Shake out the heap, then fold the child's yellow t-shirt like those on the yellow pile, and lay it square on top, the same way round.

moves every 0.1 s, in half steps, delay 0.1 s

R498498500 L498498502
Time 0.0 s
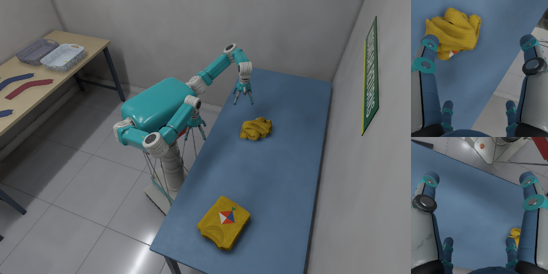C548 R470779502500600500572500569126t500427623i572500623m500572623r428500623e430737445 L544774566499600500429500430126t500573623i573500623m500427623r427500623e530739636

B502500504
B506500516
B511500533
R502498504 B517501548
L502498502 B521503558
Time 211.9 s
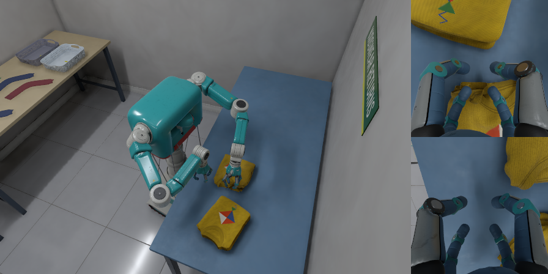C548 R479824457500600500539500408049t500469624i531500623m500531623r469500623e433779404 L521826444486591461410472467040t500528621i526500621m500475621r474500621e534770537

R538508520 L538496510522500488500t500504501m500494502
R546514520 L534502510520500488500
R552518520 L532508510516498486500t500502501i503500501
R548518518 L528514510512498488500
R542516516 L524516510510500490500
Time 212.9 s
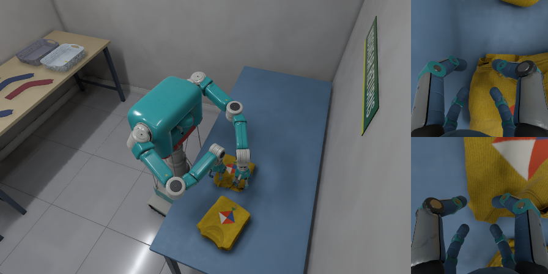C548 R500831465500600500539500408050t500468623i531500623m500531623r469500623e449783415 L535831449503599485408497461050t500532623i532500623m500468623r469500623e526766528

R498496500
R498498500
R498504502 L498502502500500502500
R498510502 L498510502
R500520502 L498520502502500504500
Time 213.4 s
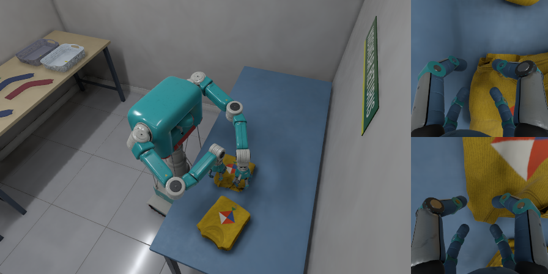C548 R500832465500600500539500408050t500468623i531500623m500531623r469500623e448783415 L536831449503599486408497461050t500532623i532500623m500468623r469500623e526767528

R500528502 L498528502504500506500
R500530502 L498534502504500508500
R498528504 L498532502502502508500
R498522504 L498522502
R500514502 L498514502502500502500
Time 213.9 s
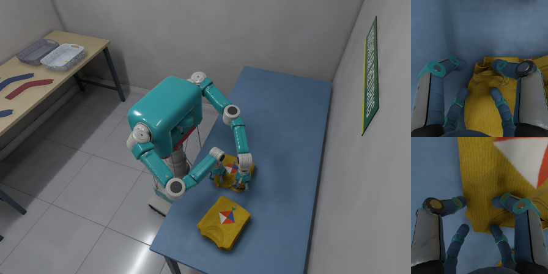C548 R500839465500600500539500408050t500468623i531500623m500531623r469500623e447787416 L535840450497599488408492461050t500532623i532500623m500468623r469500623e522772526

R500506500 L498506502502500502500
hold
Ri501500500 L500498502
hold
hold
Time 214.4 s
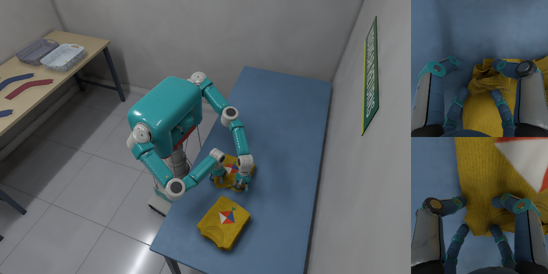C548 R500841465500600500539500408050t500468623i531500623m500531623r469500623e447788417 L535842450495599489408491462050t500532623i532500623m500468623r469500623e520773525

Lr499500500
Lr499500501
Ri501500500
hold
R498500502 L498500500r499500500
R498502502 L498502500
R498502502i501500501 L498504500
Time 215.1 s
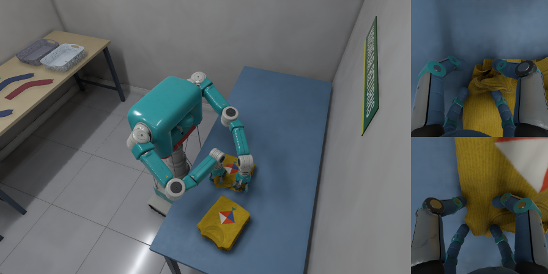C548 R500841466500600500539500408050t500468623i532500623m500531623r469500623e447789417 L535842450495599489408491461050t500532623i532500623m500468623r468500623e520773525

R498502500t500503500i499500501m500498500r502500500 L498504500t500498500i498500500m500503500r502500500
R498502500t500507498i492500498m500491497r509500497 L498506500t500493498i490500497m500510497r510500497
R498504500t500515495i480500493m500479492r521500492 Lt500484494i478500491m500523491r523500491
Rt500518492i474500489m500474488r526500488 L500504500t500480491i472500486m500528486r529500486
Rt500511496i484500494m500484494r515500494 Lt500487495i483500493m500518492r519500492
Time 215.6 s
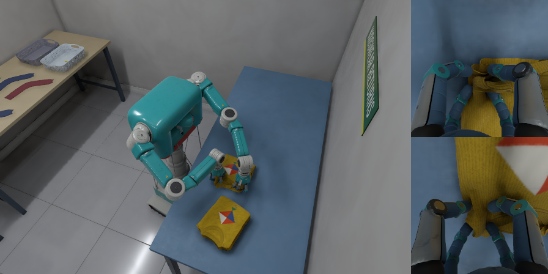C548 R500843465500600500539500408018t500482619i515500617m500514617r486500617e447789417 L535844450495599489408491462016t500517618i512500616m500487616r486500617e518774524

R500500502t500502501i497500501m500497501r502500501 Lt500497501i498500502m500503501r505500500
R498502502t500497503i505500504m500502503r497500504 L500500500t500503504i507500506m500497504r499500503
R498502502t500496503i506500504m500503503r496500504 L500502500t500504504i507500506m500496504r498500503
R498502500i506500504m500503503 L498504500i506500504m500496503
Rt500498502i505500503m500504502r497500502 L498504500i504500503m500496503r497500503
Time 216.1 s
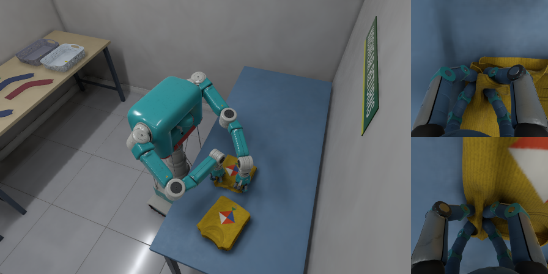C548 R500843466500600500539500408018t500482620i514500619m500514620r485500620e447789417 L535845450495599489408491461018t500517621i514500620m500486619r486500619e517775523

R500502500i505500503m500504502r497500502 Lt500501501i503500502
R500504500t500499501 Lm500497502r496500503
Ri505500503m500503502r498500501 L498504502i502500501
L498506502r496500503
Ri506500503 Lm500497501
R498504500t500498501i507500503m500505502r498500501 Lt500502500i502500500m500496501r494500503
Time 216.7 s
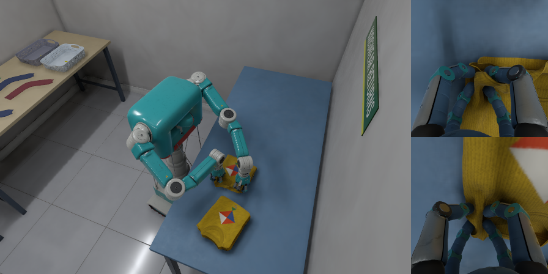C548 R500843466501600500539500408021t500481622i515500620m500516621r482500622e447790417 L535845450496599489408492462021t500519622i518500622m500485621r487500619e517775523

Rt500496501i509500503m500508502r495500501 Lt500505501i505500501m500492502r490500504
Rt500494501i511500504m500510503r493500501 Lt500507501i508500501m500490502r488500504
Rt500495500i512500503m500510502r493500500 Lt500506501m500490502r487500504
R500504500i513500504m500511503 Lt500505500m500490502r486500504
Ri514500504m500511503r498500500 L500504502t500503500m500491502r484500504
Ri515500504m500511503 Lt500501500m500491502r483500505
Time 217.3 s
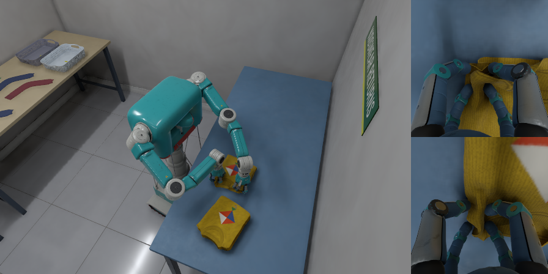C548 R500843466501600500539500408033t500474623i518500620m500521621r474500623e447790417 L535845449496599489408492462036t500526623i526500623m500477622r482500620e516775523

Rt500502500i510500504m500506502r502500500 L500506502t500498500i498500500m500497502r490500504
Rt500506498i497500500m500494498r509500497 Lt500493498i488500496m500510497r504500500
R500504500t500515494i483500493m500479491r521500490 Lt500482492i474500487m500527487r520500491
Rt500500501i503500502m500500501r501500500 Lt500474486i465500476m500537476r532500480
Rt500505499i495500499m500493498r507500498 Lt500482491i476500485m500526485r524500486
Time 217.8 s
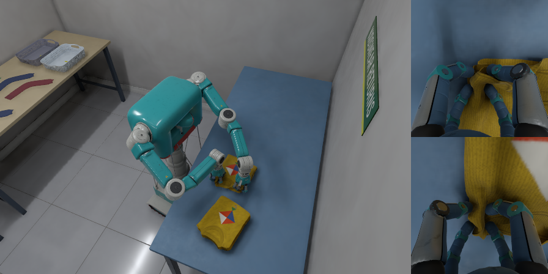C548 R500843466501600500539500408023t500481621i516500619m500518620r483500620e447790417 L535845450495599489408491462023t500519620i514500619m500483620r485500619e516775523

Rt500509496i489500495m500489495r512500495 Lt500494498i492500497m500512495r514500494
R498504500t500508497i493500498m500492497r510500496 L498504500t500499501i499500502m500505500r509500498
Rt500502500i498500501m500498500r503500500 Lt500502502i502500503m500501501r505500500
Rt500499502i501500503m500501502r499500502 Lt500502502i504500504m500499502r502500501
R498504500t500498502i502500503m500502502r498500502 Lt500502502i505500503m500498502r501500501
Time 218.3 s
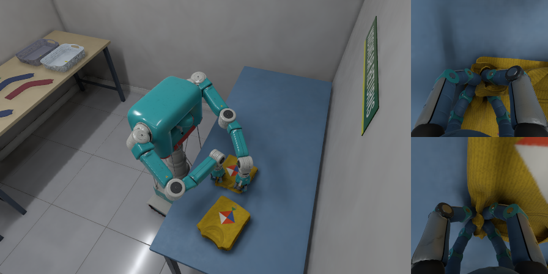C548 R500844466501600500539500408012t500487620i512500618m500512619r489500619e447790417 L535845449495599489408491462010t500513619i507500617m500490618r488500619e516775523

Ri503500502m500502502 Li504500502m500497502r500500501
Rt500498501i504500502m500503502r498500501 Lt500501501i504500502m500497502r499500502
Rt500497502i506500504m500505504r496500502 Lt500502502i507500503m500494503r493500504
Ri507500505m500506504r495500503 L500504502t500500501i501500501m500499501r498500502
Rt500500501m500505504r499500502 Lt500495498i493500497m500505498r504500499
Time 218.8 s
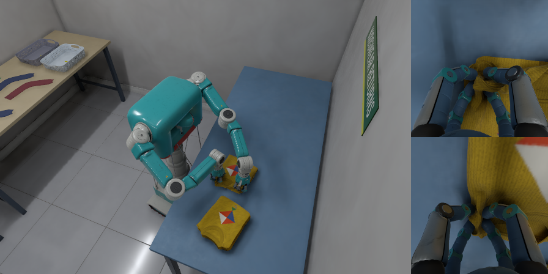C548 R500844466501600500539500408016t500483623i512500620m500513620r484500622e447790417 L535845449496599489408492462017t500517622i514500622m500487621r488500620e516775523

Rt500504499i502500502m500501501r504500499 Lt500487493i480500489m500517491r515500492
R498504500t500515492i487500493m500486492r519500489 L498506502t500480488i473500481m500526482r524500484
Rt500522486i476500484m500475483r529500479 Li479500485m500524484
Rt500519487i476500483m500475482r526500480 Li480500485m500524483r525500484
Rt500524482i471500475m500469474r532500472 Lt500479484i473500476m500530474r531500475
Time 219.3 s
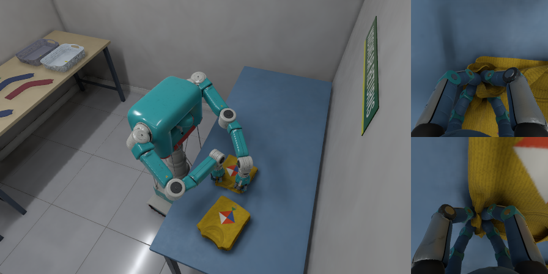C548 R500844466501600500539500408007t500489620i509500619m500510619r490500620e447790417 L535845450495599489408491462006t500511620i505500618m500491619r489500619e516775523

R498504500i470500474m500469473r532500471 Lt500478483i472500475m500531473r532500474
Rt500524482
R498504500 Lr533500473
L500506500m500530473
R498506500
hold
Rm500469473 L500504502
R498504500
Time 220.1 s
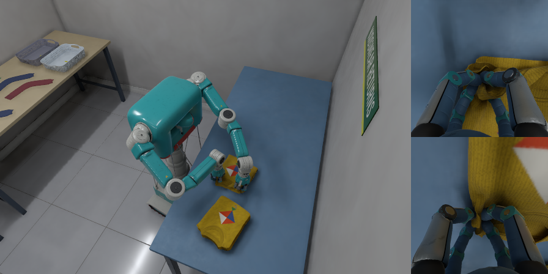C548 R500844466501600500539500408007t500489620i509500618m500509619r490500620e447790417 L535845450495599489408491462004t500509619i504500617m500492619r488500619e516775523

hold
L500506500
hold
hold
hold
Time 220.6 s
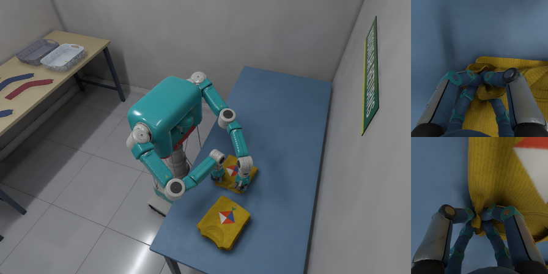C548 R500844466501600500539500408007t500489620i509500618m500509619r490500620e447790417 L535845450495599489408491462004t500509619i504500617m500492619r488500619e516775522

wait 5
L500504502
R498498502 L500498502
R498490502 L500490504
R500478504500498502500 L500478506
R502466506 L498468510i474500475
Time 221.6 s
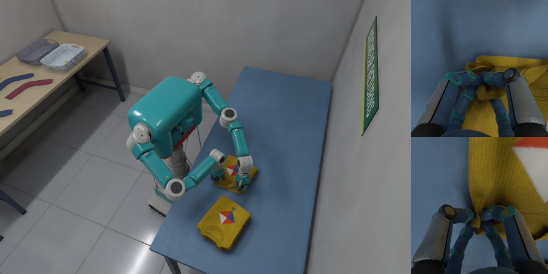C548 R500843466500600500539500408006t500489620i508500618m500509619r490500620e447790417 L535844450495599489408491462003t500509619i503500617m500493619r488500619e518774524

R504458508502500500500 L498456512
R504454512504500498500 L500452516500500498500
R506450514506500498500 L502450518502498498500
R506452518508500498500 L506452522
R506458520508500498500 L506456522504500500500
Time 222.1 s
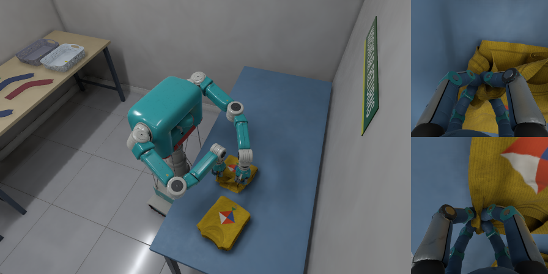C548 R502831468501600504540503408006t500489620i508500618m500509619r491500620e449785417 L535832453497599490408493461003t500509619i503500617m500493619r488500619e528768530

R504466518506500498500 L506466520
R504474514504500498500 L504474514
R502482512502500498500 L504482512
L500488506
R500494502 L500494502
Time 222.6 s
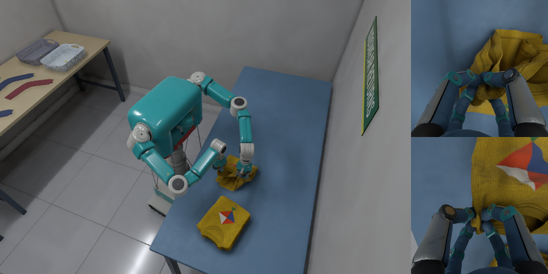C548 R503825472503600508540506408006t500489620i508500618m500509619r491500620e452783418 L537825458496600491408493461003t500509619i503500617m500493619r488500619e533763534

L498498500502500498500
hold
R498498502 L498498502500500500500
hold
hold
